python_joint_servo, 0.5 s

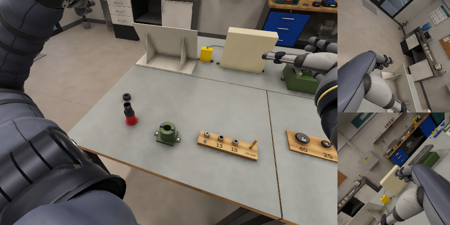R joints 67 18 -52 131 8 -87 136, 515 45 1308, 51 85 -13, 86 -51 6, 96, tips 15 -12 123, 21 106 124, 4 106 125, -13 107 122, -28 104 102. L joints 3 83 47 134 41 -107 151, 413 508 1382, 98 16 -14, 19 -95 25, 96, tips 15 12 123, 21 -106 124, 4 -106 125, -13 -107 122, -28 -104 102. Torso joints 741. Base. Camera 118 49 1452, 53 43 -73, 62 -78 0
right.servo_j([1.167, 0.319, -0.908, 2.282, 0.146, -1.520, 2.372])
right.gripper.move(0.096)
right.move_thumb(0.015, -0.012, 0.123)
right.move_index(0.021, 0.106, 0.124)
right.move_middle(0.004, 0.106, 0.125)
right.move_ring(-0.013, 0.107, 0.122)
right.move_little(-0.028, 0.104, 0.102)
left.servo_j([0.049, 1.456, 0.825, 2.340, 0.711, -1.875, 2.627])
left.gripper.move(0.096)
left.move_thumb(0.015, 0.012, 0.123)
left.move_index(0.021, -0.106, 0.124)
left.move_middle(0.004, -0.106, 0.125)
left.move_ring(-0.013, -0.107, 0.122)
left.move_little(-0.028, -0.104, 0.102)
torso.move(0.741)
base.move(0.000, 0.000, 0.000)

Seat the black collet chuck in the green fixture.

right.servo_j([1.164, 0.321, -0.909, 2.267, 0.145, -1.506, 2.371])
left.servo_j([0.043, 1.466, 0.812, 2.331, 0.709, -1.861, 2.638])
base.move(-0.070, -0.004, 0.116)
